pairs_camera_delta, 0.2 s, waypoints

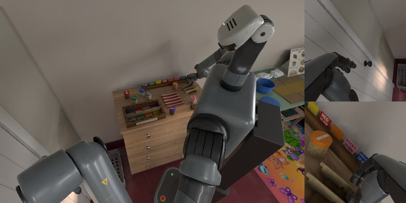R 341 -165 1395, -6 66 75, -53 -65 54, 20, tips 17 29 124, 25 65 125, 6 65 124, -13 40 67. L -256 218 427, -2 70 72, 89 33 -30, 96, tips 17 13 122, 29 -106 123, 6 -107 125, -18 -107 121. Base. Camera 920, 2 -70 -72

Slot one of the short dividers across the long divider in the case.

R: position x=+0 y=+5 z=+3 rotation rx=+0.1 ry=+0.0 rz=+0.0 grip=-1 thumb thumb_x=+0 thumb_y=+0 thumb_z=+0 index index_x=+0 index_y=+0 index_z=+0 middle middle_x=+0 middle_y=+0 middle_z=+0 ring ring_x=+0 ring_y=+0 ring_z=+0 | L: position x=+1 y=+1 z=-1 | base forward=+0 left=+0 turn_left=+0.0
